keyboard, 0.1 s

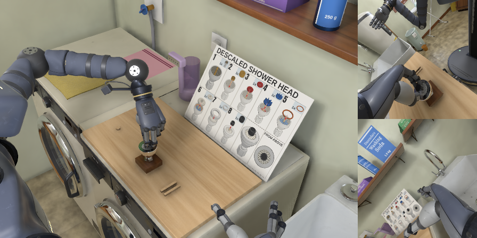R 133 615 454, -8 10 99, 100 7 7, 96, tips 15 -12 123, 21 106 124, 4 106 125, -13 107 122, -28 104 102. L -96 809 851, 0 100 0, -41 0 91, 13, tips 16 -32 124, 24 -60 125, 6 -60 125, -10 -43 56, -22 -41 51. Camera 930, 0 64 76, 100 0 0

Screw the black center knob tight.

L> w1 e11 x13
